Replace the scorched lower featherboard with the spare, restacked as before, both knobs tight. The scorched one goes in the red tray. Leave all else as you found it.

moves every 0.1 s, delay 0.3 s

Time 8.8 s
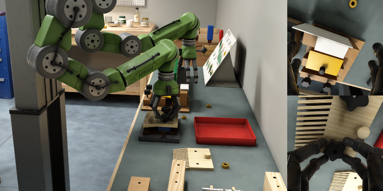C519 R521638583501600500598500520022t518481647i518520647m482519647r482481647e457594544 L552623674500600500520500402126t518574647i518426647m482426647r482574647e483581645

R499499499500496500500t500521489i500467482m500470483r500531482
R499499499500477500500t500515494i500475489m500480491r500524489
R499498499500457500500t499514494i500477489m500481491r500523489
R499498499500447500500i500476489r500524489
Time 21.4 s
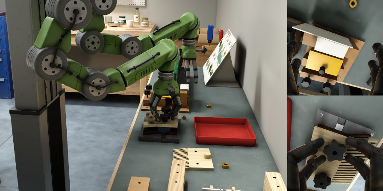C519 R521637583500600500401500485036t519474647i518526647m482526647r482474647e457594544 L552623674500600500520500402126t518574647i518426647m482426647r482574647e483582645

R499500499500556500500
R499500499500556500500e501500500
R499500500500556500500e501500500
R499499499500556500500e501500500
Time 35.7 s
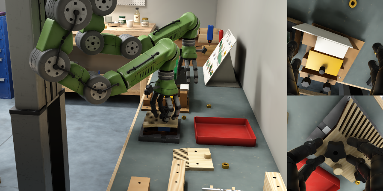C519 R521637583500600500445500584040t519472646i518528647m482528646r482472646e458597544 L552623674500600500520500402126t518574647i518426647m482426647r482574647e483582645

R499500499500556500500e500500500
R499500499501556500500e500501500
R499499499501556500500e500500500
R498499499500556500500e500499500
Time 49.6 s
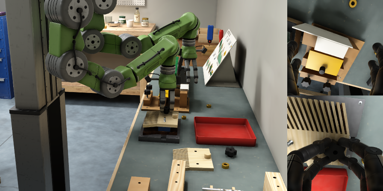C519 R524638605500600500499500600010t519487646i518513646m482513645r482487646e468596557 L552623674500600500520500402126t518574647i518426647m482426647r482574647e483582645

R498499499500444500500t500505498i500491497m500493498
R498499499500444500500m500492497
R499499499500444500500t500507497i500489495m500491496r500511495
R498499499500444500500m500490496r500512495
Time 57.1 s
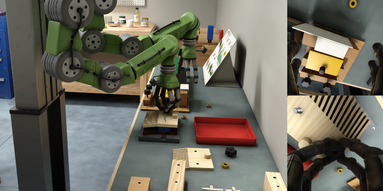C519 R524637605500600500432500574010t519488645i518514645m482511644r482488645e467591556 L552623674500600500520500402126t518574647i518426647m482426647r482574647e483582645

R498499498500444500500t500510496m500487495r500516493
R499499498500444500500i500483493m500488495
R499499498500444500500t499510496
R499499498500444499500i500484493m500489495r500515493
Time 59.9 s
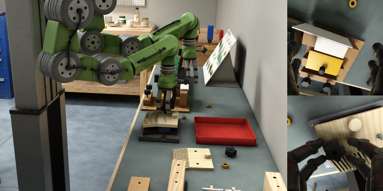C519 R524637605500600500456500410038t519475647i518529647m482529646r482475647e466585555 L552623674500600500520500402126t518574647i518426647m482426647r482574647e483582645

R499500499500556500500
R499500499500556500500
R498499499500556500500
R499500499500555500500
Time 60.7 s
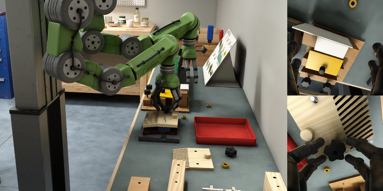C519 R524637605500600500416500554036t519474646i518526647m482526647r482475647e467594556 L552623674500600500520500402126t518574647i518426647m482426647r482574647e483582645

R499499499500556500500e503505501
R499499499500556500500e501501501
R499500499500555500500e501500500
R498500499500556500500e501500500
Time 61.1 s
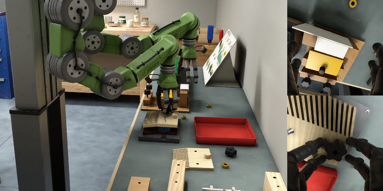C519 R524637605500600500483500599036t519474646i518526647m482526647r482475647e468598557 L552623674500600500520500402126t518574647i518426647m482426647r482574647e483582645

R498499499500556500500
R499499500500556500500e501501500
R499499500500552500500
R499499499501532499500
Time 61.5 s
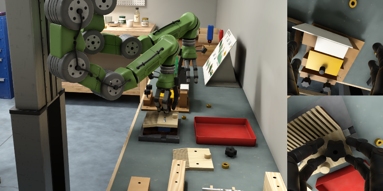C519 R524637605500600500562500578036t519474646i518526647m482526647r482475647e468598557 L552623674500600500520500402126t518574647i518426647m482426647r482574647e483582645

R499500499501512499500
R499500499500502500500
R499499499
hold
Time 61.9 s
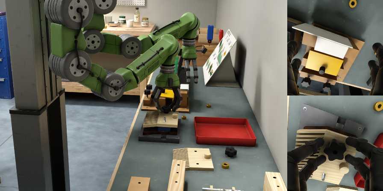C519 R524637605500600500598500521036t519474646i518526647m482526647r482475647e468599557 L552623674500600500520500402126t518574647i518426647m482426647r482574647e483582645

R499499499500501500500t500502500i500497500m500497500r500503500
R499500499500510500500t500508500i500491500m500491500r500508500
R499500499500517500500t500504500i500497500m500497500r500502500
R499499499500513500500t500508497i500488496m500488496r500512496
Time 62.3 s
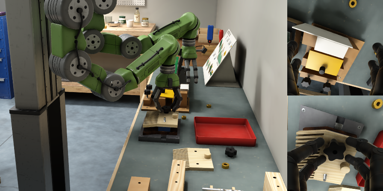C519 R524637605500600500598500519036t519474646i518526647m482526647r482475647e468599557 L552623674500600500520500402126t518574647i518426647m482426647r482574647e483582645

Rt500501500i500498500m500498500r500502500
Rt500503501m500496501r500504501
R498499499500499500500i500502501m500499502r500501502
Rt500504500i500502500m500497500
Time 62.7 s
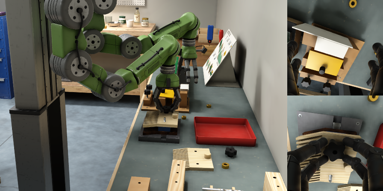C519 R524637605500600500600500502023t519481646i518520646m482520646r482480646e469600558 L552623674500600500520500402126t518574647i518426647m482426647r482574647e483582645

R498500499500497500500t500508497i500486495m500487495r500512495
R499500499500488500500t500512494i500478491m500480490r500519491
R499499499500477500500t500512494i500478491m500481491r500519491
R499499499501462499500t500512495i500481493m500482492r500519492
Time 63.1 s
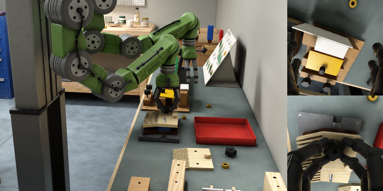C519 R524637605500600500600500502020t519484647i518520647m482517647r482484647e469600558 L552623674500600500520500402126t518574647i518426647m482426647r482574647e483582645

R499498499501451499500i500483494m500484493
R499498499500445500500t499512495i500482493m500483493r500520491
R499498500500444500500t499512495i500480492m500482492r500521491
R499498500500444500500t499512495m500481492r500520491
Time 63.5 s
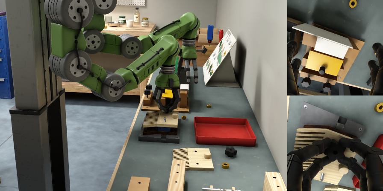C519 R524638605500600500594500535011t519487645i518514645m482511645r482487645e468599557 L552623674500600500520500402126t518574647i518426647m482426647r482574647e483582645

R499499500500444500500t499511496i500482493m500483493r500518492
R498499499500444500500t500510496i500484494m500486494r500516493
R498499499500444500500t500508496i500487495m500488495r500514494
R498499499500444500500t500506497i500489496m500490496r500511495
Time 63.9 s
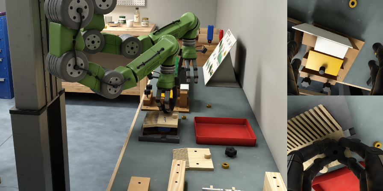C519 R524637605500600500538500593010t519487645i518514645m482511645r482488645e467596557 L552623674500600500520500402126t518574647i518426647m482426647r482574647e483582645

R498499499500444500500t499505498i500491497m500493497r500509497
R498499499500444500500t499504499i500492498m500494498r500508497
R498499498500444500500t499505498i500492497
R498499498500444499500i500493497
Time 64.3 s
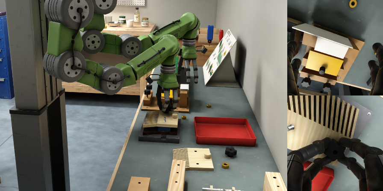C519 R524637605500600500456500590011t519487645i518514646m482511646r482487646e467592556 L552623674500600500520500402126t518574647i518426647m482426647r482574647e483582645

R498499498500444500500t500504498m500494497r500508497
R498499498500444500500i500494498m500495498r500507498
R499499498500444500500
R499499498500444500500t500505498i500492498m500494498r500510497
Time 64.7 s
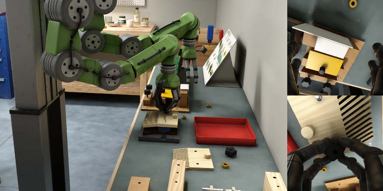C519 R524637606500600500404500528012t519486646i518515646m482512646r482487646e466589556 L552623674500600500520500402126t518574647i518426647m482426647r482574647e483582645

R499499498500444500500t500506498i500492497m500493497r500510496
R499499498501444500500
R499499498501444500500r500509496
R499499498500444499500
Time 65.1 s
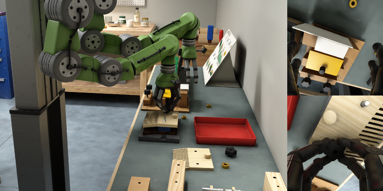C519 R524637606499600500415499447012t519486646i518515646m482512646r482486646e466585556 L552623674500600500520500402126t518574647i518426647m482426647r482574647e483582645

R499499498500444499500t499504498i500493497m500495498r500508497
R499499498500444500500e501497500
R500499499500444500500
R500499499500444500500t500506498i500492497m500493498r500511496e501501501
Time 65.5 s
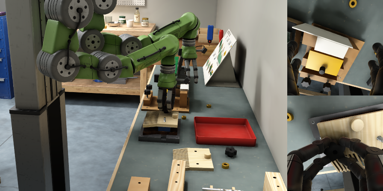C519 R524637605500600500482500402012t519487646i518515646m482512646r482486646e466582555 L552623674500600500520500402126t518574647i518426647m482426647r482574647e483582645

R499499499500448500500t500508497i500489496m500491497r500513495
R499499499500467500500m500490496r500514494
hold
Rt499506498m500491497r500511496
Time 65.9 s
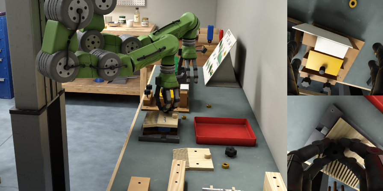C519 R524637605500600499561500421012t519486646i518514646m482512646r482486646e465581555 L552623674500600500520500402126t518574647i518426647m482426647r482574647e483582645

Ri500490497m500492497
Rt499504498i500493497m500494498r500508497
Rt500502499i500498499m500498499r500503499
Rt501500500i500501500m500501500r500499500
Rt500499500i500501500m500501500r500499500
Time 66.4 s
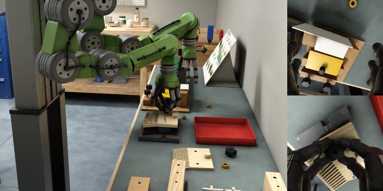C519 R524637605500600499581500442012t519486646i518515646m482512646r482487646e465580555 L552623674500600500520500402126t518574647i518426647m482426647r482574647e483582645

Rt500498500i500502500m500502500r500498500
R499499499500501500500t500497500i500503500m500503500r500498500
R499499499500503500500t500494500i500507500m500509500r500494500
R500499499500512499500t500491500i500512500m500515500r500490500
R500499499500523499500i500514501m500516500
R498500499501538500500t499495501m500511501
R498500499501550500500i500501501m500502501
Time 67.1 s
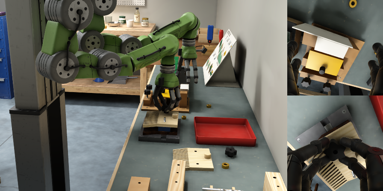C519 R523637605500600499580500440018t519482646i518517645m482514646r482483646e466580555 L552623674500600500520500402126t518574647i518426647m482426647r482574647e483582645

R499500499500555500500
R499499499500556500500i500497500m500497500
R499499499500556500500i500498500
R499499499500556500500
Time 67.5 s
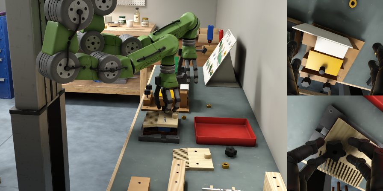C519 R524637605500600500539500408039t518474647i518529646m482529646r482475646e465583555 L552623674500600500520500402126t518574647i518426647m482426647r482574647e483582645

R499500499500556500500
R499500499500556500500
R499499499500556500500
R498500499500556500500
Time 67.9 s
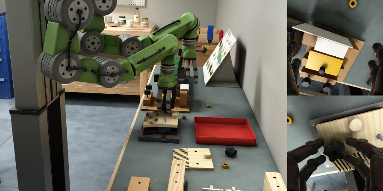C519 R524637605500600500458500409036t518474647i518526647m482527647r482474646e466587555 L552623674500600500520500402126t518574647i518426647m482426647r482574647e483582645

R499500500500556500500
R499499500500555500500
R499499499500555500500
R499500499500556501500
